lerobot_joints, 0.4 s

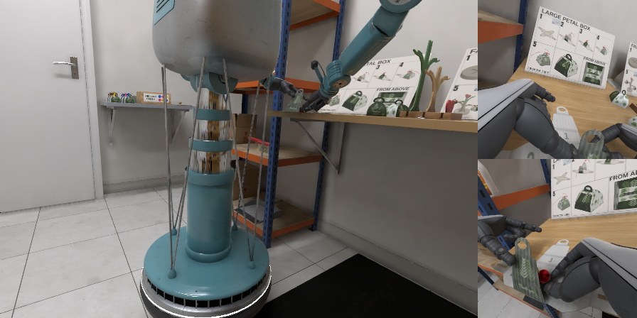R joints 53 44 -100 99 139 11 -15, 397 -45 794, -15 80 -58, 99 14 -7, 5, tips 15 32 125, 16 60 125, 7 43 74. L joints 4 22 -34 110 12 -32 77, 437 31 843, 18 -83 -53, -97 -24 5, 72, tips 15 12 123, 15 -106 124, 6 -44 74. Torso joints 330. Base. Camera -379 -714 785, 56 80 -21, 83 -56 5
{"right_j1.pos": 52.9, "right_j2.pos": 44.3, "right_j3.pos": -100.3, "right_j4.pos": 99.0, "right_j5.pos": 139.1, "right_j6.pos": 11.4, "right_j7.pos": -14.6, "right_grip.pos": 5, "right_thumb_x.pos": 15.1, "right_thumb_y.pos": 31.6, "right_thumb_z.pos": 124.8, "right_index_x.pos": 15.6, "right_index_y.pos": 60.2, "right_index_z.pos": 125.1, "right_middle_x.pos": 6.5, "right_middle_y.pos": 43.4, "right_middle_z.pos": 74.1, "left_j1.pos": 4.1, "left_j2.pos": 22.1, "left_j3.pos": -33.8, "left_j4.pos": 109.6, "left_j5.pos": 12.5, "left_j6.pos": -32.0, "left_j7.pos": 76.7, "left_grip.pos": 75, "left_thumb_x.pos": 15.4, "left_thumb_y.pos": 12.5, "left_thumb_z.pos": 122.7, "left_index_x.pos": 15.3, "left_index_y.pos": -105.7, "left_index_z.pos": 123.7, "left_middle_x.pos": 6.3, "left_middle_y.pos": -43.6, "left_middle_z.pos": 74.0, "t1.pos": 329.8, "forward.pos": 0.0, "left.pos": 0.0, "turn_left.pos": 0.0}

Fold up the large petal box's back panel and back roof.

{"right_j1.pos": 52.9, "right_j2.pos": 44.0, "right_j3.pos": -100.9, "right_j4.pos": 98.4, "right_j5.pos": 139.5, "right_j6.pos": 11.4, "right_j7.pos": -14.7, "right_grip.pos": 8, "right_thumb_x.pos": 15.3, "right_thumb_y.pos": 32.0, "right_thumb_z.pos": 124.3, "right_index_x.pos": 12.5, "right_index_y.pos": 66.4, "right_index_z.pos": 126.2, "right_middle_x.pos": 6.4, "right_middle_y.pos": 43.5, "right_middle_z.pos": 73.5, "left_j1.pos": 4.5, "left_j2.pos": 22.2, "left_j3.pos": -33.9, "left_j4.pos": 109.4, "left_j5.pos": 12.9, "left_j6.pos": -32.0, "left_j7.pos": 76.6, "left_grip.pos": 75, "left_thumb_x.pos": 14.8, "left_thumb_y.pos": 12.3, "left_thumb_z.pos": 122.8, "left_index_x.pos": 15.4, "left_index_y.pos": -105.7, "left_index_z.pos": 123.8, "left_middle_x.pos": 6.3, "left_middle_y.pos": -43.5, "left_middle_z.pos": 73.8, "t1.pos": 329.4, "forward.pos": 0.1, "left.pos": 0.0, "turn_left.pos": 0.0}
